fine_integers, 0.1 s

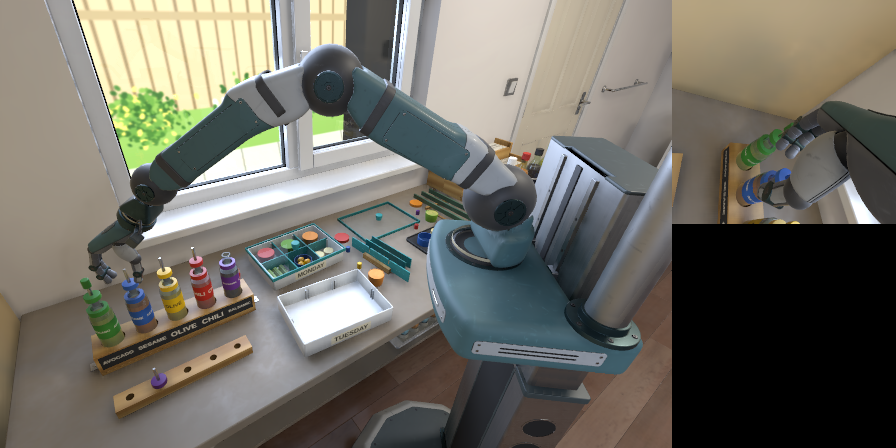R 772 66 1048, 1 0 -100, 100 7 1, 44, tips 15 17 125, 21 76 126, 4 76 125. Base. Camera 281 555 1518, 9 -84 -53, -99 -11 2
77165,6635,104777,21387,22944,106,4377,1477,1716,12464,2135,7602,12555,375,7583,12498,0,0,0

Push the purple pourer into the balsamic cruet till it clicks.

74055,10905,101237,20688,23636,54,4385,1483,1723,12470,2130,7593,12557,372,7573,12503,-3,0,0
